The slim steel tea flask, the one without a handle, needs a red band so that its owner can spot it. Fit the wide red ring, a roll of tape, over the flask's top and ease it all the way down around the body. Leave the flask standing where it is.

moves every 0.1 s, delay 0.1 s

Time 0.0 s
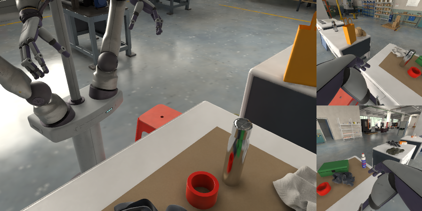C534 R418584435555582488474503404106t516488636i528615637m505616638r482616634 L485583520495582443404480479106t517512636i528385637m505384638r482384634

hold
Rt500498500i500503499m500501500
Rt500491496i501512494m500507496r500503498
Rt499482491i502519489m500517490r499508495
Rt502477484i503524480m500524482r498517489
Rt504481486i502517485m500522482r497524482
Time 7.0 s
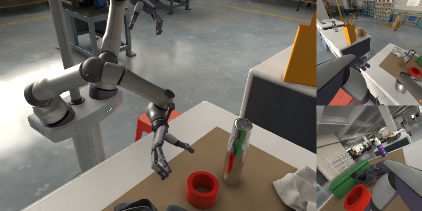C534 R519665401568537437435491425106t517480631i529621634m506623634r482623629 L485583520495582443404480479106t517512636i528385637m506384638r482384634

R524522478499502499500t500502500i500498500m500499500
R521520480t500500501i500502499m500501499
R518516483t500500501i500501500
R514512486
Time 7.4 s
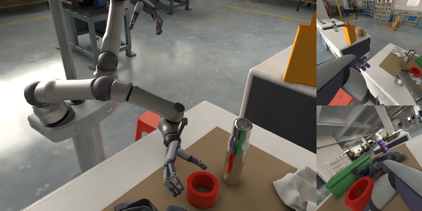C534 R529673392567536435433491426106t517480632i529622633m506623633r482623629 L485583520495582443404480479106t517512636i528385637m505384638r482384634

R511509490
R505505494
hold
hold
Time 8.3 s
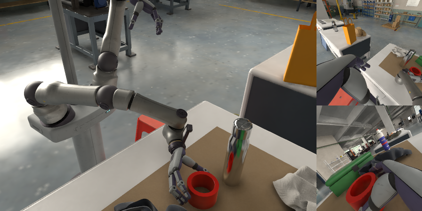C534 R531676389567536435433491426106t517489636i528615637m505616637r482616633 L485583520495582443404480479106t517512636i528385637m505384638r482384634

Rt500495499i499491501m500489501r501490501
R500500500t500491497i500499500m500488500r501488500
Rt500495499i500498501m500501500r500495500
Rt500505501i500496501m500503500
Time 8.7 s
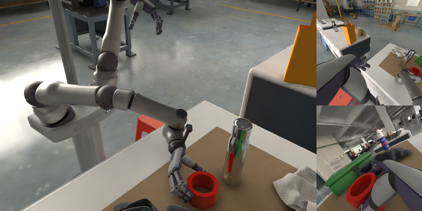C534 R531676389567536435433491426104t517485635i528608638m505603638r484602634 L485583520495582443404480479106t517512636i528385637m505384638r482384634

Rt500515504i499488501m500498500r500499500
Rt500519504i499487500m500493499r500497500
R500495500i499488501m500494500
R500486500t500518504i499486501m500494500r500496500
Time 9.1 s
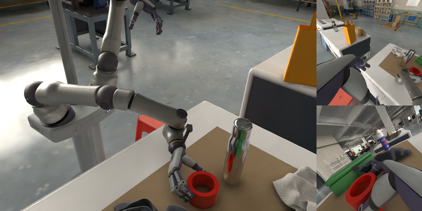C534 R531676389567536435433491426097t517490636i527605638m505603638r484601634 L485583520495582443404480479106t517512636i528385637m505384638r482384634

R500474500500498500500
R499465500500495500500t503518504r500498500
R497457500499492499500m500495500
R497450500499488499500
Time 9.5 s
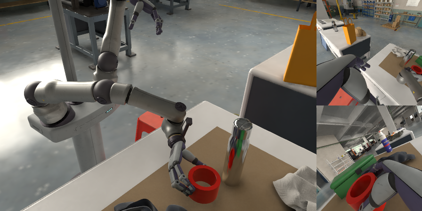C534 R531664389570536439437491423097t515490636i527605638m506603638r484599634 L485583520495582443404480479106t517512636i528385637m505384638r482384634

R496447500499486499500
R495446501498485499500
R495446502498485499500
R496446503499485499500
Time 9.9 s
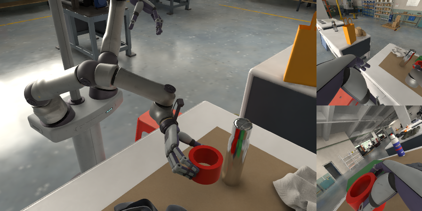C534 R530641390582533454455490412097t516490636i527605638m506603638r484599634 L485583520495582443404480479106t517512636i528385637m506384638r482384634

R498446505499485498500
R499446506499485498500
R505449509498485499500
R514452511498485499500t503518504
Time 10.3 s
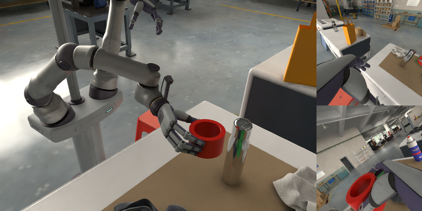C534 R530617393591530473475489404097t516490636i527605638m505603638r484599634 L485583520495582443404480479106t517512636i528385637m505384638r482384634

R527462514499485499500
R538475514499485498500
R544490514499487498500
R542499511499491499500
